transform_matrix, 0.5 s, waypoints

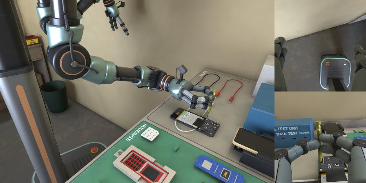R 381 -465 85, 29 -96 -3, -96 -29 1, 0, tips 0 -10 130, 12 6 131, -12 7 131. L 440 242 160, 37 0 -93, 0 -100 0, 126, tips 0 75 145, 12 -74 147, -12 -74 147. Base. Camera -73 -733 398, 47 72 -51, 84 -54 0
right matrix: 0.018 -0.957 0.289 0.381 -0.022 -0.289 -0.957 -0.465 1.000 0.011 -0.026 0.085; gripper: 0.000; thumb: 0.000 -0.010 0.130; index: 0.012 0.006 0.131; middle: -0.012 0.007 0.131
left matrix: 0.928 0.000 0.371 0.440 -0.001 -1.000 0.003 0.242 0.371 -0.003 -0.928 0.160; gripper: 0.126; thumb: 0.000 0.075 0.145; index: 0.012 -0.074 0.147; middle: -0.012 -0.074 0.147
base: 0.000 0.000 0.000

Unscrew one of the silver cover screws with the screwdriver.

right matrix: 0.018 -0.957 0.290 0.382 -0.021 -0.291 -0.957 -0.465 1.000 0.011 -0.025 0.079; thumb: 0.000 0.007 0.120; index: 0.012 -0.012 0.116; middle: -0.012 -0.012 0.114
left matrix: 0.928 0.000 0.371 0.440 -0.001 -1.000 0.003 0.242 0.371 -0.004 -0.928 0.160
